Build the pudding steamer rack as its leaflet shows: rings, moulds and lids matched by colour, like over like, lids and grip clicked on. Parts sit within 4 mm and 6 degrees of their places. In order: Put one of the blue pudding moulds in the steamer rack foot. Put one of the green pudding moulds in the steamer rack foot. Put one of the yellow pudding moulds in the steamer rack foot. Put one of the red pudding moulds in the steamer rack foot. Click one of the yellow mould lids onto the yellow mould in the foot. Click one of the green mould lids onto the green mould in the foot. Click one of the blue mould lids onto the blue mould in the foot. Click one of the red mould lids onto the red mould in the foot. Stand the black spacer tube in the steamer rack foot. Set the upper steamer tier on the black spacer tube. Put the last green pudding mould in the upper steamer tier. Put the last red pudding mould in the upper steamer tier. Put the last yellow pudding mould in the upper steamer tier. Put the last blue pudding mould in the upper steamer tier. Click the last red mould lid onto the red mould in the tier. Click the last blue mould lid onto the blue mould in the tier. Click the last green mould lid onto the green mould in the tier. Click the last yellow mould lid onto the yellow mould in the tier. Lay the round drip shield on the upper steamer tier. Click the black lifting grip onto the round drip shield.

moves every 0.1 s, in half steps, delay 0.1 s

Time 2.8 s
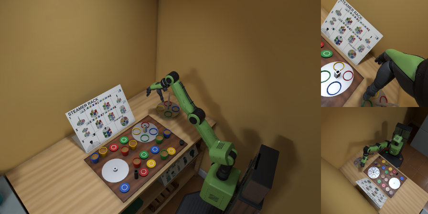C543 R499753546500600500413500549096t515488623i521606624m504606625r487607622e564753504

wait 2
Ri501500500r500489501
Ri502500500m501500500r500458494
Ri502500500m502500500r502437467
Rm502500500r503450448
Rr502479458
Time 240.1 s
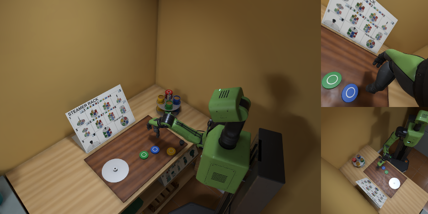C543 R499782492500600501436499577068t515505624i524589625m506588626r490541566e577772471

R515564439499470498500
R509566464497480500500
R502552486498490501500
R498528497
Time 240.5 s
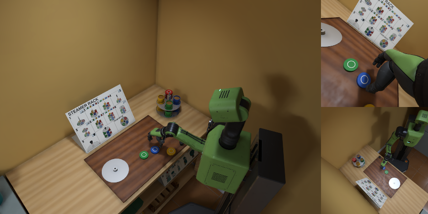C543 R502794482500600500423500563068t515505624i524589625m506588626r490541566e587776459

R499512498
hold
hold
hold
hold
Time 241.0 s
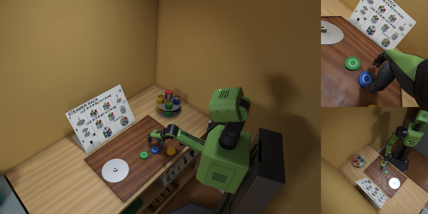C543 R502796482500600500422500563068t515505624i524589625m506588626r490541566e589777458

hold
R500516500500498500500
R500536500500496500500
R500554500500494500500
R500556500500494500500
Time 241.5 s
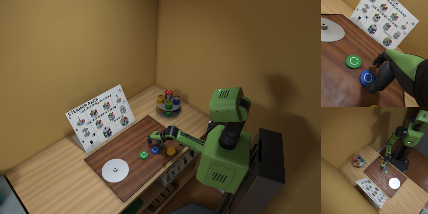C543 R501801482500600500421500561068t515505624i524589625m506588626r490541566e590777457

R500546500500496500500
R500532500500496500500
R500516500
hold
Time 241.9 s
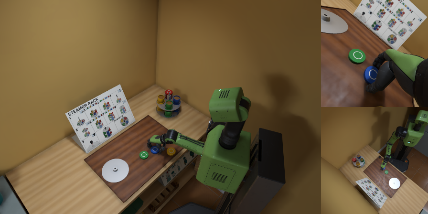C543 R501810482500600500419500559068t515505624i524589625m506588626r490541566e593777455

hold
Rt500505500i500496500m500496500
Rt500513500i500488500m500488500
Rm500488500
Rt500511500i500488500m500488500
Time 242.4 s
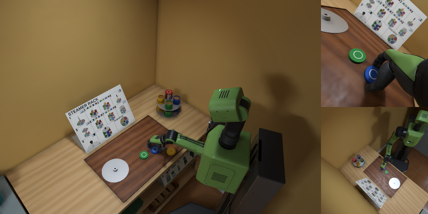C543 R501810482500600500419500559059t515510624i524584626m506584626r490541566e593777455

Rt500503500i499499500m500499499
Rt501511499i499498499m500497498r500500498
Rt501519498i499495499m500495498r500500497
Ri499493499m500493498
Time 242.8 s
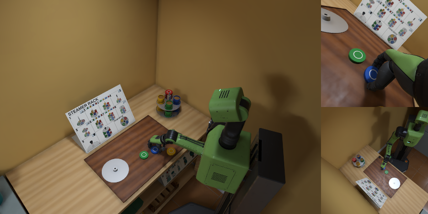C543 R502810482500600500419500559054t515512625i524580626m506581625r490541566e593777455

Rt501518497i499490499m500490498r500500497
Rr500500497
hold
Rr500500497
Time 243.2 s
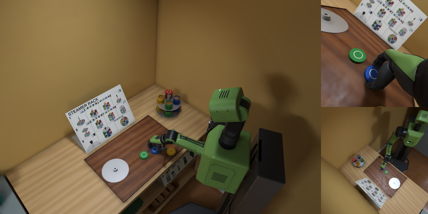C543 R502810482500600500419500559052t515514624i524581625m506581625r490541562e593777455

hold
R500498500
R500486500500502500500r500501498
R500472503500504500500
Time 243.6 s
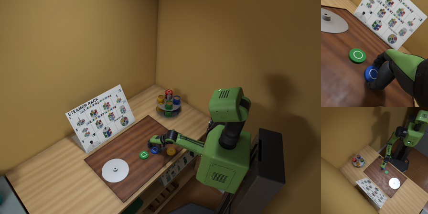C543 R502810482500600500419500559052t515513624i524580625m506581625r490541559e593777455

R495458511500508500500
R489450523500512500500r500501498
R478450545500520500500
R470452564500526500500
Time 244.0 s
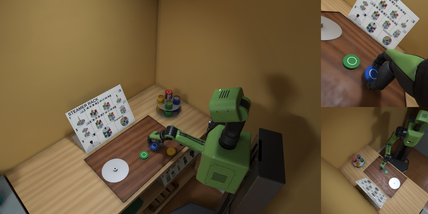C543 R499800487500600500425500566052t515513624i524580625m506581625r490542556e587776461

R469456570500528500500
R470460564500526500500
R476468549500520500500
R486478535502512499500
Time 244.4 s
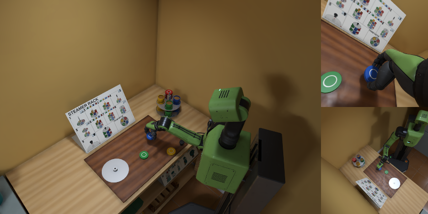C543 R493792498500600500437500578052t515513624i524580625m506581625r490542556e578774469

R496488518502506499500
hold
hold
R500500500
B500500499
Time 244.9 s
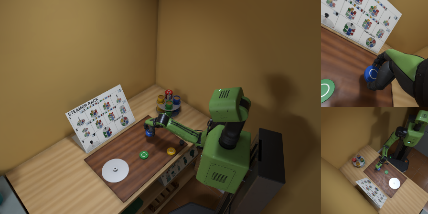C543 R492790502500600500441500580052t515513624i524580625m506581625r490542556e574772472

B500500491
B500500476
B500500459
R503500500 B500500445
